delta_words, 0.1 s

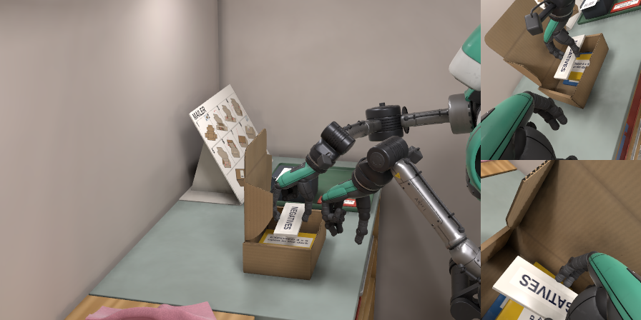R 115 639 1545, 0 100 1, -97 0 23, 52, tips 16 14 124, 23 80 126, 6 81 125, -10 42 57, -22 41 52. L 211 573 1293, 0 100 -1, 62 0 -79, 44, tips 15 -17 124, 23 -76 125, 6 -76 125, -10 -41 66, -22 -39 59. Base. Camera 736, 0 31 95, 100 1 0

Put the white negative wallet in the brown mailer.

R down 1 tipaway 0 close 15t500507499i500493499m500499500r500500501l500500500 L right 0t500501500i500500500m500500500r500500500l500500500 B500500500
